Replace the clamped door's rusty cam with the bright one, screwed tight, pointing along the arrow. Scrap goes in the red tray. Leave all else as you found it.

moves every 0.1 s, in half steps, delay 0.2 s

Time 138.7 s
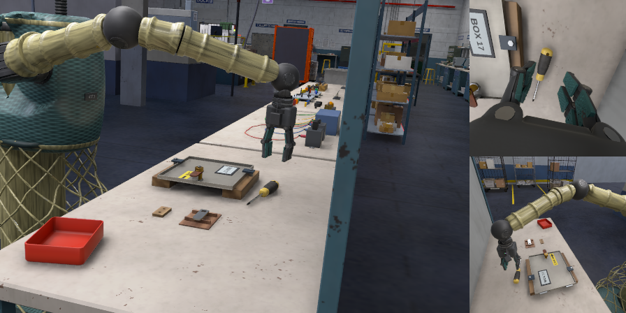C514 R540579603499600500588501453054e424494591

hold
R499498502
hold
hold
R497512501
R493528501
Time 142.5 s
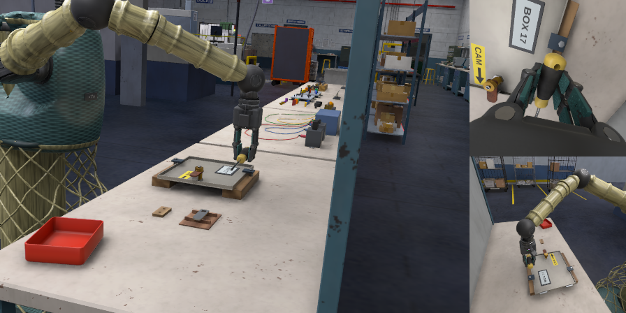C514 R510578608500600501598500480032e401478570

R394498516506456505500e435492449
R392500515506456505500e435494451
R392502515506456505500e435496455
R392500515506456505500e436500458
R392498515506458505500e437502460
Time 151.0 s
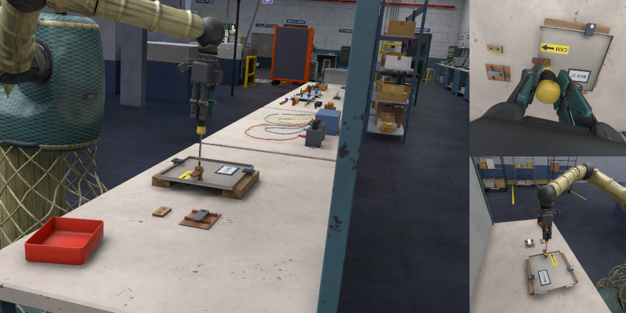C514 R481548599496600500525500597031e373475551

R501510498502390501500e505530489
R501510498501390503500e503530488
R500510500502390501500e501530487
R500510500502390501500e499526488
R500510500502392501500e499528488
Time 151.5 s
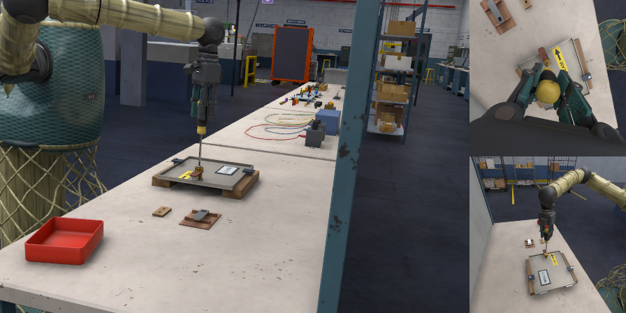C514 R481548599497600497431500572031e374482549

R500510500502396501500e497528488
R500510500502394501500e497528488
R500510500502394501500e497528488
R500510500502396501500e497528488
R500510500502396501500e498526490
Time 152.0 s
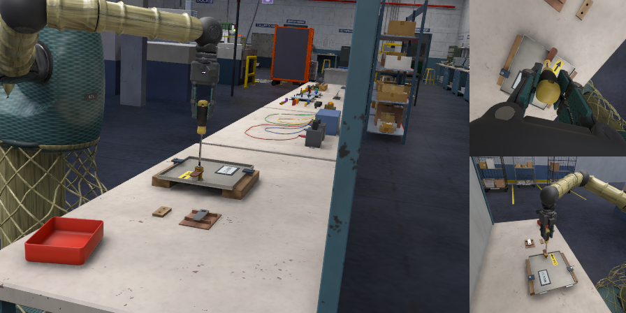C514 R481548599501600495402500482031e373488546

R500510500500394500500e496526489
R500510500500396500500e496528489
R500510500502422501500e497522492
R500510500502464501500e498514495
hold
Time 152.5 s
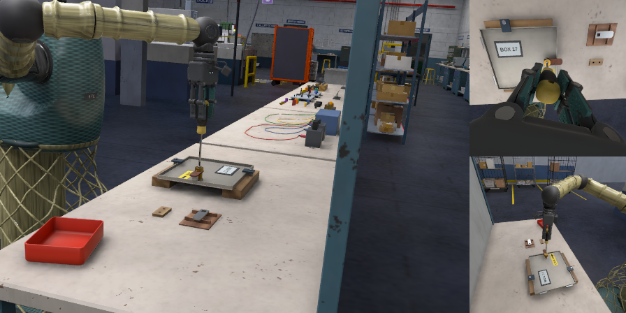C514 R481548599504600498457500409031e372493544

hold
R502508501
R502498501
R500488500500506500500
R500486500500542500500
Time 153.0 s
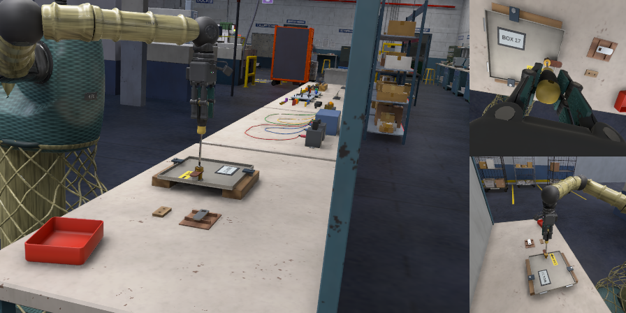C514 R481548599504600498466500406031e372493544

R499490502500582500500e503480508
R501498503500598500500e505482509
R502500501498602499500e507480510
R500498500498604499500
R499498502500604500500e506478511
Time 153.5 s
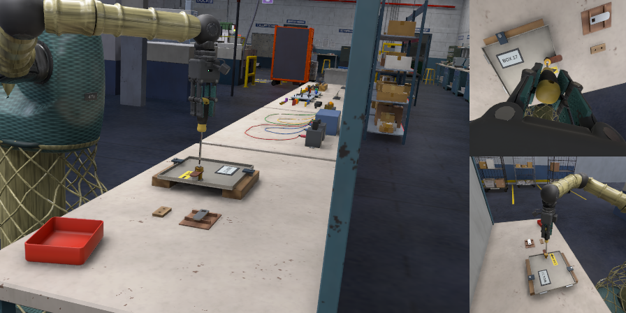C514 R481547599502600496413500450031e373488546

R499500502500604500500
R500500500500602500500e504480511
R500498500500604500500e505484509
R500498500500606500500
R500498500500608500500e501476512
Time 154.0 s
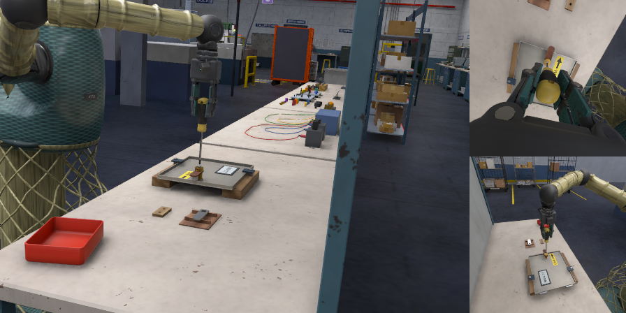C514 R481547599498600497410500544031e374483548

R499500502500608500500e500480509
R500498500500608500500
R500498500500608500500e496474509
R499498502500608500500e494478508
R497500501498608499500e493474510
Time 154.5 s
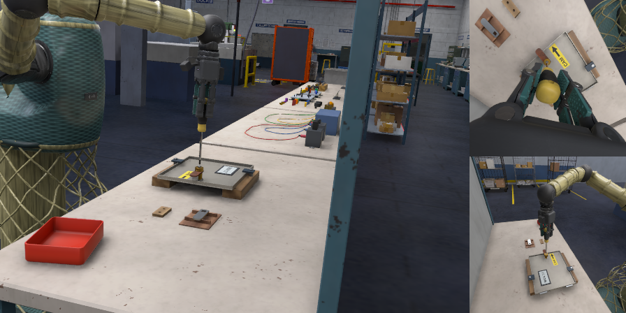C514 R481546599496600500490499599031e373476551

R497500501500608500500e493472510
R499498502500608500500e492470512
R501498503500610500500e493468515
R501498503498608499500e493466516
R499498502498608499500
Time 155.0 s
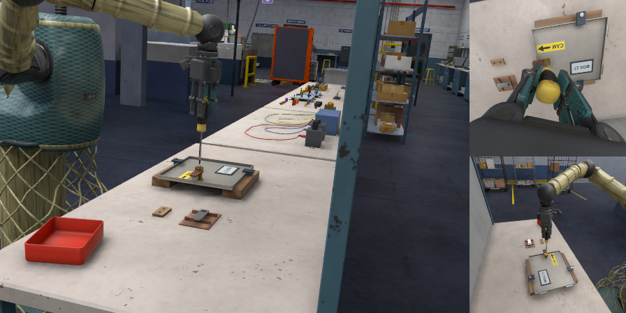C514 R481547599498600504579499561031e371468554

R497500501500608500500e493462521
R500498500500606500500e493464521
R500500500500598500500
R499498502500562500500e499474517
R499496502500524500500
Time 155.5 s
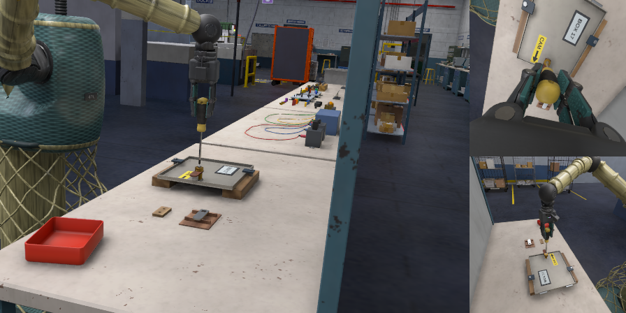C514 R481547599501600504594500467031e370457561

R500500500
hold
hold
hold
hold
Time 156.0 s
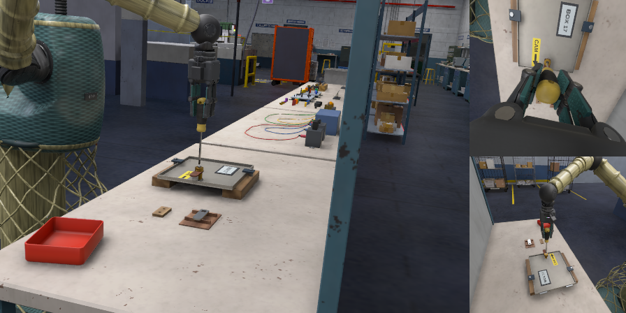C514 R481547599502600504590500457031e369456561

R501498503
hold
hold
hold
hold
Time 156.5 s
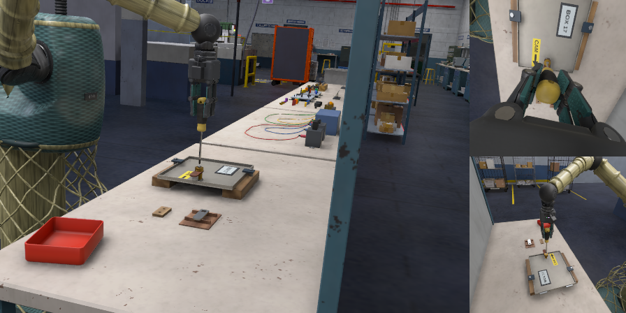C514 R481546599502600504591500458031e370456561

R500504500
R501508498
R501510498
R500512500500494500500
R499508502500458500500e504522486
R499504502500418500500e504538476
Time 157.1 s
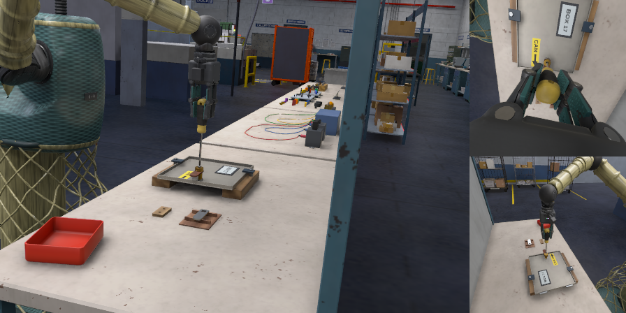C514 R481548599502600504591500458031e370457561

R500504500500398500500
R501504498502392501500e505546474
R500504500502392501500
R500504500502390501500e505542478
R500504500503390499500
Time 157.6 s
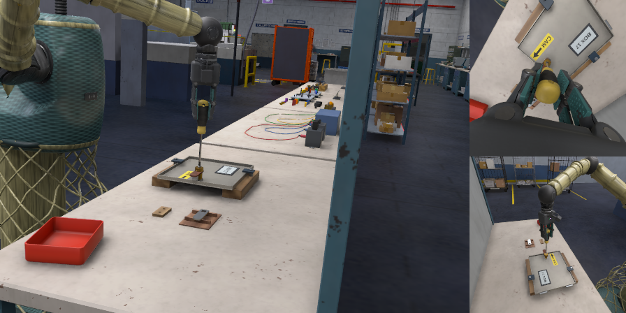C514 R481548599498600503589500545031e372466556

R500504500503392499500e504536482
R500504500503392499500e506538483
R502504501502392501500
R502504501502390501500e506532487
R499504502503390499500
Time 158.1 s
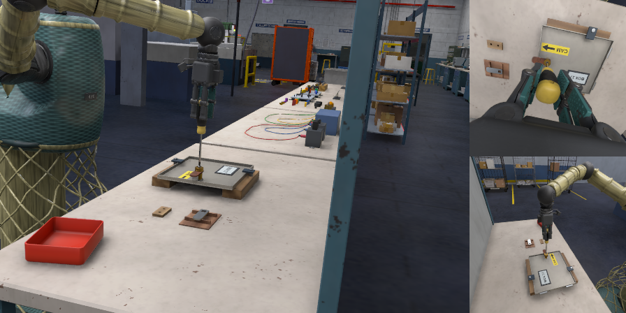C514 R481548599496600500518500598031e374475552

R500504500503392499500e500532485
R500504500502392501500
R502504501502390501500e499530487
R502504501502392501500
R502504501502394501500e497528488
